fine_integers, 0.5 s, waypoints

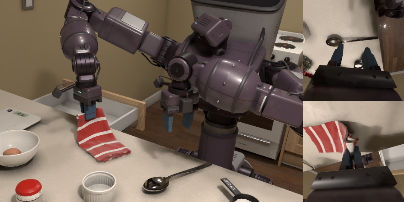R 565 -297 992, 2 11 -99, -32 -94 -11, 8. L 576 36 1063, 0 1 -100, -81 58 0, 52. Camera 1415 405 1525, -81 -44 -40, -50 86 6
56504,-29721,99169,-29906,4862,-46,839,57650,3551,106321,-14347,27882,86,5176

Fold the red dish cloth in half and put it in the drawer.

53461,-29276,110253,-29766,3690,686,434,57705,3557,106143,-14361,27895,108,5177
